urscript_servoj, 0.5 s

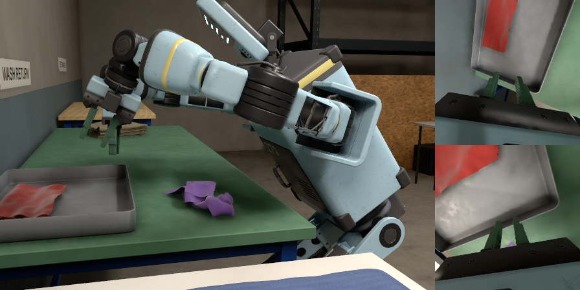R joints 132 16 -83 76 94 -94 -106, 596 -48 119, 6 9 -99, -23 -97 -10, 25. L joints 140 45 -85 92 -91 82 -44, 635 235 199, 43 -15 -89, -90 -1 -44, 35. Torso joints 288. Base. Camera 589 1189 339, -23 -96 -17, -97 23 1
servoj([2.2974, 0.2768, -1.4481, 1.3180, 1.6383, -1.6426, -1.8508]) # right
rq_move(198) # right
servoj([2.4493, 0.7900, -1.4869, 1.5990, -1.5890, 1.4237, -0.7689]) # left
rq_move(174) # left
set_torso([0.288])
set_base([0.000, 0.000, 0.0000])

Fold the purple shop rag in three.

servoj([2.2935, 0.2744, -1.4534, 1.3966, 1.6611, -1.6917, -2.0803]) # right
rq_move(191) # right
servoj([2.4479, 0.8892, -1.4393, 1.6675, -1.5180, 1.4224, -0.8162]) # left
rq_move(167) # left
set_torso([0.287])
set_base([0.000, 0.000, 0.0001])
